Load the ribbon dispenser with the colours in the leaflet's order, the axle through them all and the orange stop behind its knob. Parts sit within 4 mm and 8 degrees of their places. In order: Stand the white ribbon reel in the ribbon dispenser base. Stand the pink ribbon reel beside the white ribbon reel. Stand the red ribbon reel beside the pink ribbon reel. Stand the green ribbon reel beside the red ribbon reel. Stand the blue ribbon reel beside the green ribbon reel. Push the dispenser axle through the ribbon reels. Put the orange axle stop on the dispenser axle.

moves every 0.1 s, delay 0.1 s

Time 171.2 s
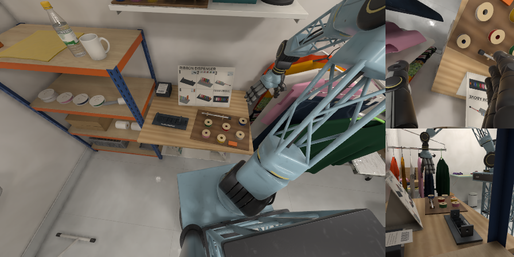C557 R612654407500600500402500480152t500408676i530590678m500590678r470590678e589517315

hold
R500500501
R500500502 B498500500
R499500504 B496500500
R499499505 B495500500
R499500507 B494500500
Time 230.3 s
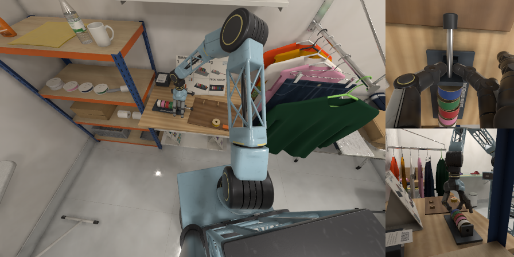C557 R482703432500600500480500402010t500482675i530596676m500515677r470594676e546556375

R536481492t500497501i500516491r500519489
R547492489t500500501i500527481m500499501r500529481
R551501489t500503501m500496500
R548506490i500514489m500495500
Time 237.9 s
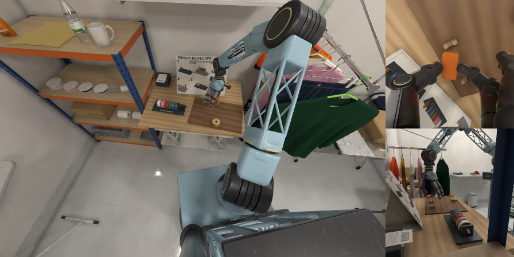C557 R548695450502600502436502423025t500475676i530595677m500523678r470595677e578549366

R516514488
R517516487
R512514491t500507498m500489497
R506512494500500499500t500503499m500496499
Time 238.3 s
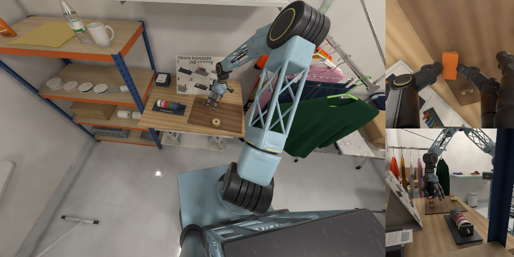C557 R554700446502600502436503423025t500475676i530595677m500523678r470595677e580550366

R503510498t500499500m500501500
R501505499
R501501500499500499500m500499500
R498500502495500495500m500499500
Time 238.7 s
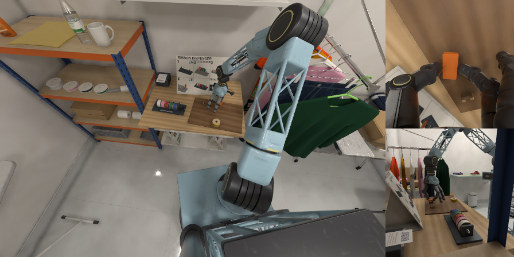C557 R555704445503600502436503423028t500474676i530595677m500525679r470595677e580551367

R494501505490500490500t500498500m500501500
R491502507484500484500t500494500i500505497m500505499r500506497
R491502508481500480500t500490500i500517491m500509499r500517491
R490503509480500478500t500493500i500519489m500507500r500519489
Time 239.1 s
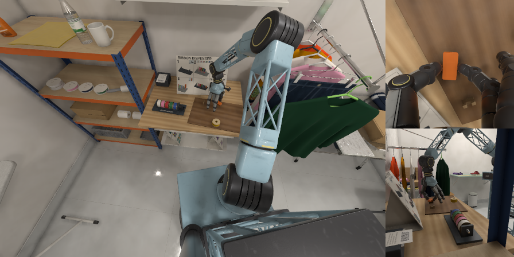C557 R553704446519597485437500422033t500471676i530597675m500527678r470597675e571557374

R490504509480500478500i500519488m500503500r500516490
R490504508480500479500t500499500i500513490r500513490
R491504506482500480500i500511491r500511491
R492503505485500483500i500507494r500509493
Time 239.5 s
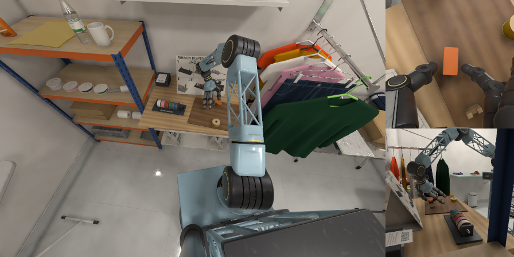C557 R550705449546579460437497423044t500466676i530619662m500532678r470617663e551578387

R494502504488500486500
R497502502493500491500i500502498
hold
hold
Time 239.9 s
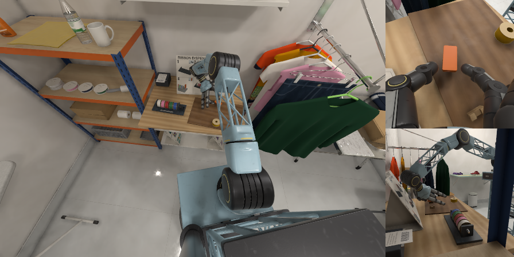C557 R549706450557565450436497423043t500466676i530624658m500532678r470625657e540595393

hold
R501502499
R502502498t500502500m500498500
R503503497t500506500m500495500
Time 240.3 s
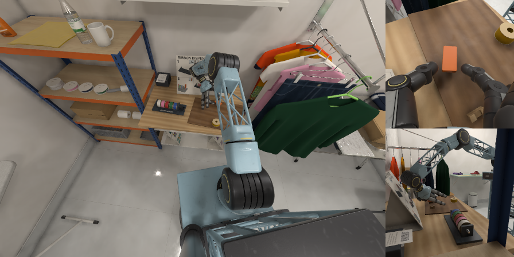C557 R549706450558564450436497423043t500466676i530624657m500532678r470625657e539596394

R503503497t500509500m500491500
Rt500511500m500489500
Rt500504499i500500501m500495499
R500500500t500510497i500496504m500484495r500497503
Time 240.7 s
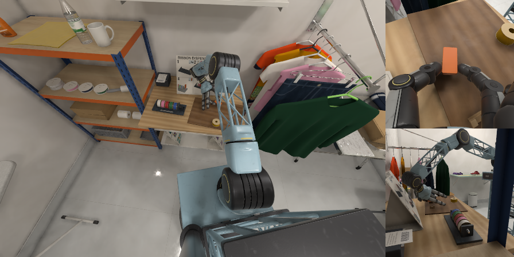C557 R550707449558564450436497423027t500474676i530624657m500524678r470625657e539596394

Rt500518493i500493506m500473488r500494506
R501498500t500522491i500493506m500467485r500492506
R500486500i500492506r500491507
R499473499501502500500t500522491i500492506m500467485r500491507
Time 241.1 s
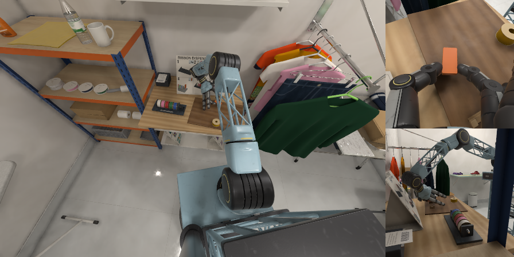C557 R550705449558564450436497423024t500475675i530617663m500522677r470614666e540594393

R493473497505509498500i500492506r500495503
R487481496509516495500i500492505r500498501
R482489495512521494500i500492505
R480493494513523494500i500492505r500495503e501490496
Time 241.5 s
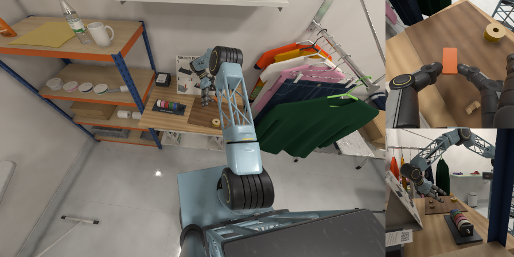C557 R545696448551568447422510438023t500476675i530607670m500522677r470608670e539587391

R481495493513524493500i500492505r500494504
R481496494514524493500
R480495494514524494500
R480495493514524494500i500499500r500500499
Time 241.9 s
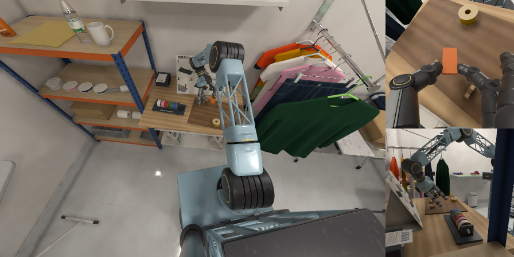C557 R537694445541574446409527468023t500476675i530600675m500522677r470603673e539582389

R480496493514524494500
R480496493514524494500r500500499
R481495493514524494500i500498501r500495502
R480495493514524494500i500496501r500493503
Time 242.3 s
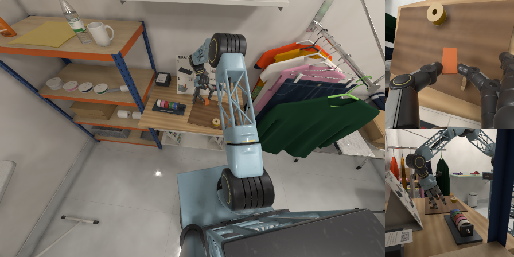C557 R528693442529581450408538509023t500476675i530599674m500522677r470602673e537573385

R479495492514523494500
R479495492514523494500i500497501r500496502
R480495493514524494500
R480495493514524494500
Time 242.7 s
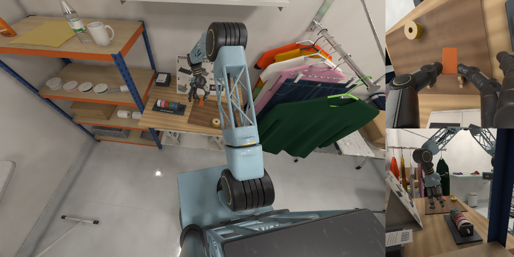C557 R519691439521589459422541548023t500476675i530595676m500522677r470596676e533563378

R480495492514523493500
R479495492514523493500
R479496492514524494500
R479496492514524494500
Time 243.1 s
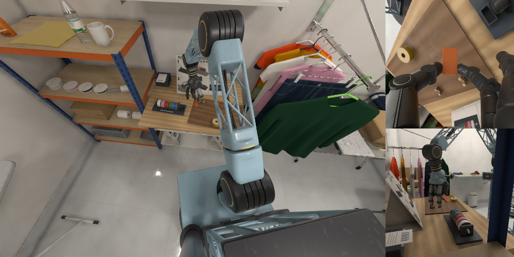C557 R510689436518594472450534580023t500476675i530595676m500522677r470595676e525553370

R479495492514523493500
R478496492514523493500
R478496492514523493500
R479497492514523493500
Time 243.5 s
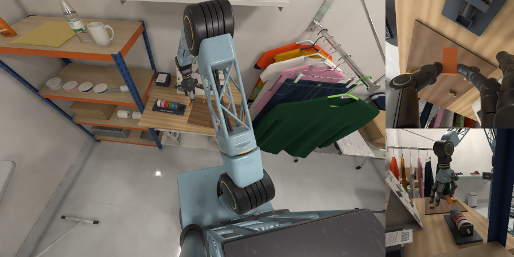C557 R501688433520597485485518597023t500476675i530595676m500522677r470595676e515546360

R477501493513521494500
R477508495511518495500
R481515498507511496500
R487519500503505498500
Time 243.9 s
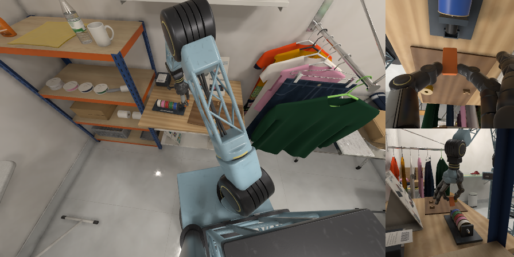C557 R492690431525597496515500599023t500476675i530595676m500522677r470595676e502544352

R494512501
hold
R499499500
hold
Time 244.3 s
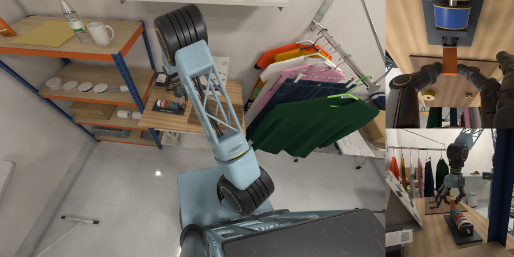C557 R490694431526597497517499598023t500476675i530595676m500522677r470595676e497548352

hold
hold
R500501500
R498503500501500501500
R497504500
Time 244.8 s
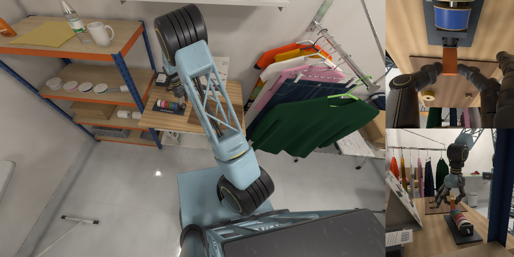C557 R489695431525597497517498599023t500476675i530595676m500522677r470595676e497548352

R497504500501500501500
R497505500501500501500
R497505500501500501500
R498504500501500501500
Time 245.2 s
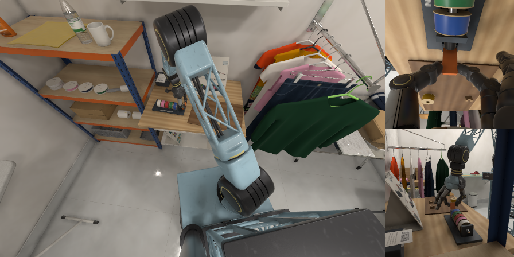C557 R488696431524597498517498598023t500476675i530595676m500522677r470595676e497548353

R500504500
R502504500500500499500
R502503499499500497500
R500502500499500494500
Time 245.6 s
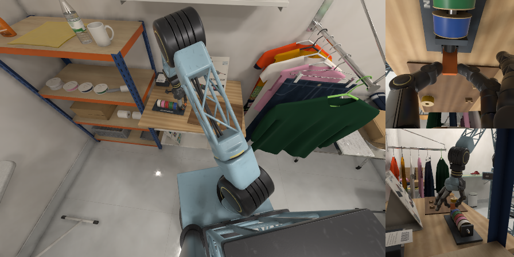C557 R488698431525597499517497598023t500476675i530595676m500522677r470595676e496549353

R497502501498500491500
R494502501498500489500
R493502501498500488500
R493502501497500488500
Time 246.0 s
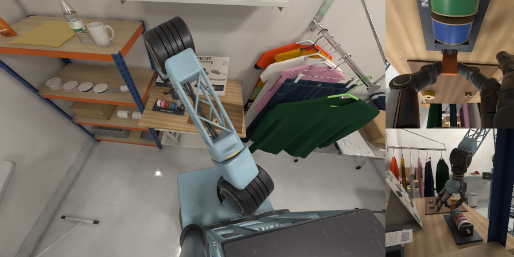C557 R487699431537593496517497599023t500476675i530595676m500522677r470595676e489554353

R493503502497500488500
R493504502498500488500
R494504501498500489500
R494504501498500490500
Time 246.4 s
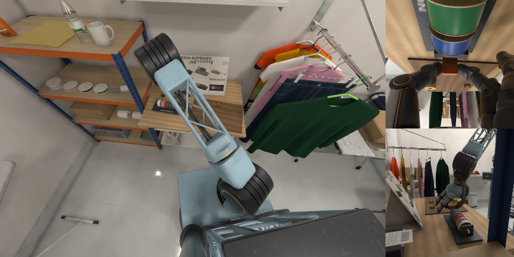C557 R484700432553585493517498599023t500476675i530595676m500522677r470595676e479565354

R495503501498500492500
R496502500499500494500
hold
hold
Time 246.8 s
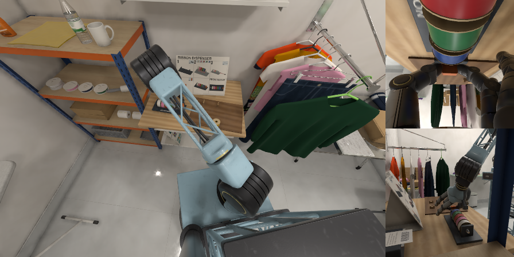C557 R483701432561578491517498599023t500476675i530595676m500522677r470595676e473573354

hold
Rt500511497m500483494
Rt500499500m500499500
Rm500501500
hold
Rt500499500
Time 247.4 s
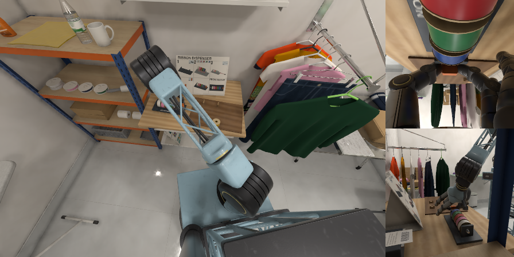C557 R482701432562578491517498599027t500474675i530595676m500524678r470595676e472573354

Rm500500499
R500500500t500495500i500502499m500504500r500502499
Rt500494500i500515492m500506500r500515492
Rt500494500i500517491r500520489
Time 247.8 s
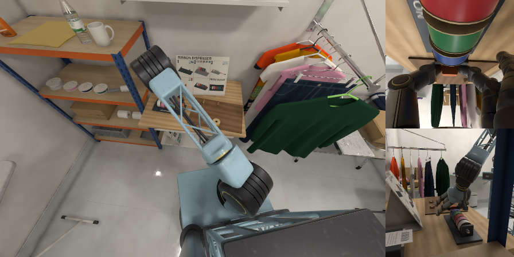C557 R482701432561578491517498599030t500472675i530595676m500525677r470595676e472573354

Rt500497500i500517490r500522486
R501496500t500497500i500516489m500503500r500515489
R501488500t500495500i500513490m500505500r500510492
R500477500500500501500t500493500i500510492m500507500r500506495
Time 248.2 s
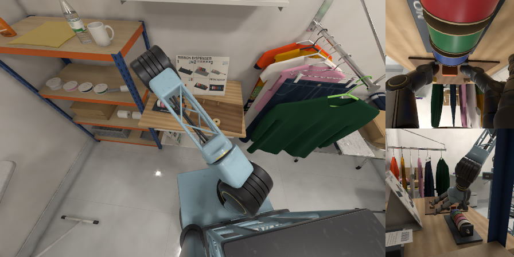C557 R482701432561578491517498599040t500467676i530615665m500531678r470618663e473573354

R500465500500500503500r500504497
R498459500502500509500r500502498e516462485
R497461500504500519500e522452479
R495465500505500525500e531449478
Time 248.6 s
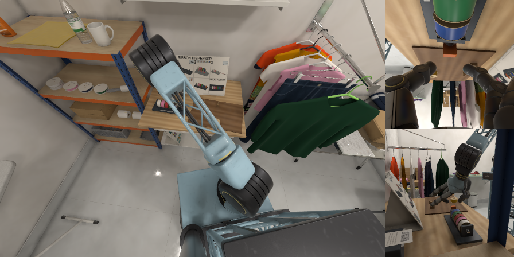C557 R482688432556582492516498599053t500461676i530624657m500537678r470624658e477562350

R496468502505500526500r500501499
R496472502505500522500
R497479501504500517500
R497488500502500511500
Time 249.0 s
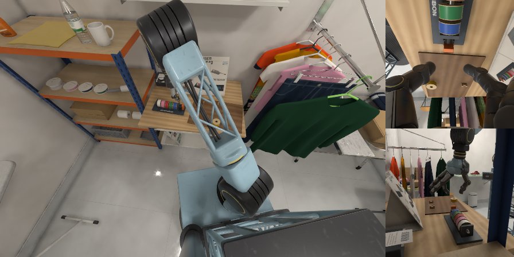C557 R479674433525597499517497598054t500460676i530624657m500538678r470624657e492542342

R499495501
R500499500
hold
hold
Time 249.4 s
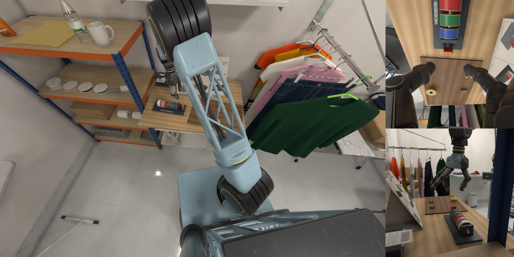C557 R478671433516599501517497598054t500460676i530624657m500538678r470624657e498537341

hold
hold
hold
hold
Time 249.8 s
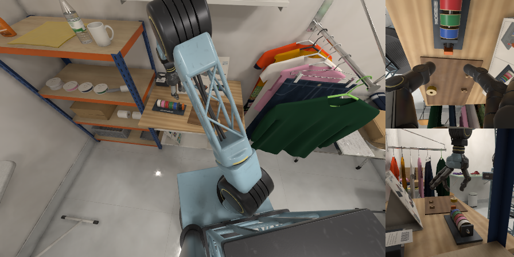C557 R478671433516599501517497598054t500460676i530624657m500538678r470624657e498537341

hold
hold
hold
hold
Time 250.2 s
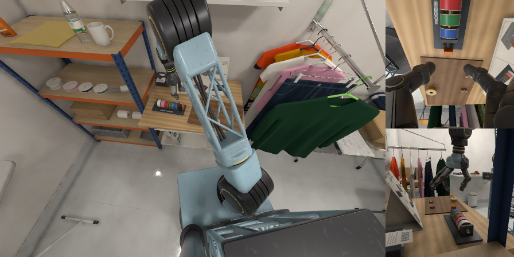C557 R478671433516599501517497598054t500460676i530624657m500538678r470624657e498538341

hold
hold
hold
hold
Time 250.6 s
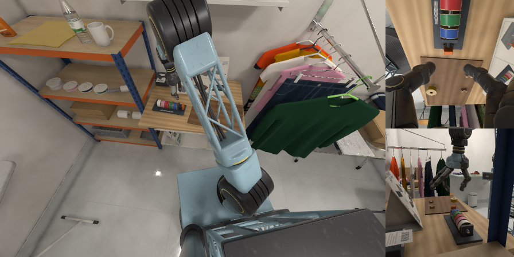C557 R478671433516599501517497598054t500460676i530624657m500538678r470624657e498538341

done
